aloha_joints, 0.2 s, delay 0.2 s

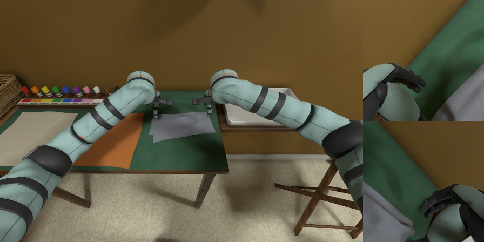R joints 81 44 -58 93 72 -94 92, 638 -105 53, 0 0 -100, 100 0 0, 48, tips 13 8 105, 18 69 105, 4 69 106. L joints 68 32 -37 90 63 -105 83, 645 100 44, 0 0 -100, -100 0 0, 69, tips 13 1 105, 18 -80 106, 3 -80 106. Torso joints 145. Base. Head 0 34. Camera 218 0 469, 65 0 -76, 0 -100 0
[1.195, 0.561, -0.652, 1.570, 1.092, -1.837, 1.447, 0.85, 0.013, 0.001, 0.105, 0.018, -0.080, 0.106, 0.003, -0.080, 0.106, 1.405, 0.776, -1.010, 1.624, 1.258, -1.642, 1.605, 0.60, 0.013, 0.008, 0.105, 0.018, 0.069, 0.105, 0.004, 0.069, 0.106, 0.145, 0.000, 0.000, 0.000, 0.002, 0.599]

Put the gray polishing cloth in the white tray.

[1.182, 0.546, -0.669, 1.531, 1.043, -1.776, 1.417, 0.94, 0.013, 0.005, 0.105, 0.018, -0.083, 0.106, 0.003, -0.084, 0.106, 1.405, 0.776, -1.010, 1.624, 1.258, -1.642, 1.605, 0.60, 0.013, 0.008, 0.105, 0.018, 0.070, 0.105, 0.004, 0.069, 0.106, 0.145, 0.000, 0.000, 0.000, 0.002, 0.599]
